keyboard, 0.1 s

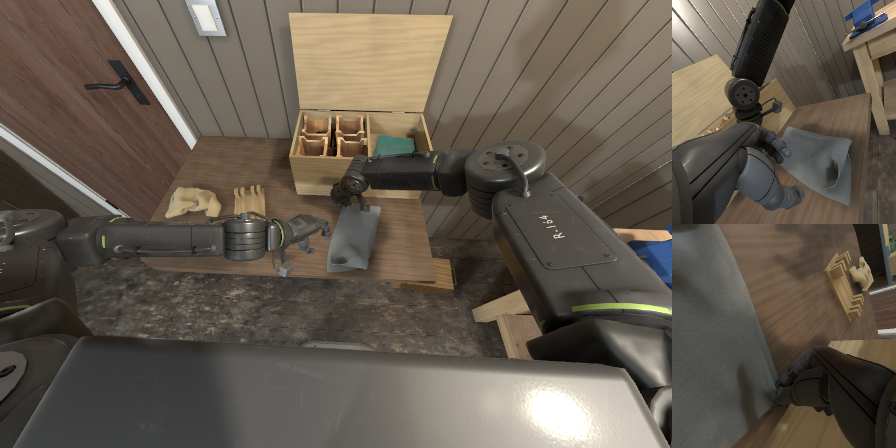R 40 592 459, 39 85 36, -92 39 8, 0, tips 15 36 106, 20 42 105, 6 39 106, -8 36 47, -18 35 43. L -44 496 260, 25 97 4, -65 20 -73, 37, tips 13 -15 105, 20 -64 105, 5 -65 105, -9 -34 56, -18 -33 50. Base. Head 3 57. Camera 613, 0 84 54, 100 0 0

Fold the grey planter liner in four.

L> d2 f6 s3 i1 q2 l2 x3 thumb 0 1 1
